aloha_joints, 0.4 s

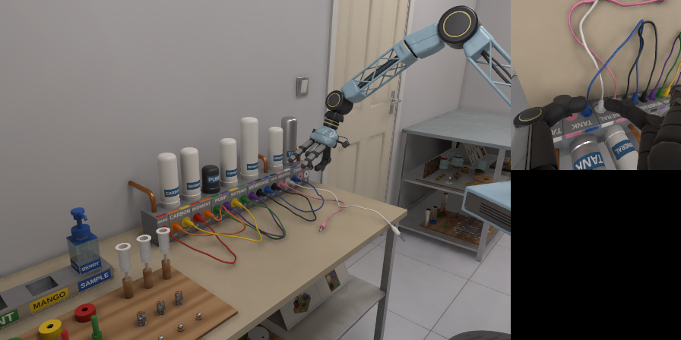R joints -22 41 18 92 14 39 -95, 638 516 913, -6 38 -92, -48 80 36, 26, tips 0 -26 158, 30 124 158, 0 23 160, -30 124 157. Torso joints 450. Base. Camera -698 1157 1415, 91 -27 -33, -29 -96 0
[-0.390, 0.720, 0.310, 1.606, 0.240, 0.682, -1.656, 0.17, 0.000, -0.026, 0.158, 0.030, 0.124, 0.158, 0.000, 0.023, 0.160, -0.030, 0.124, 0.157, 0.450, 0.000, 0.000, 0.000]

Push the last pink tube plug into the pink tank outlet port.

[-0.634, 0.731, 0.179, 1.482, -0.042, 1.020, -1.087, 0.17, 0.000, -0.026, 0.158, 0.030, 0.124, 0.157, 0.000, 0.023, 0.160, -0.030, 0.124, 0.157, 0.450, 0.000, 0.000, 0.000]
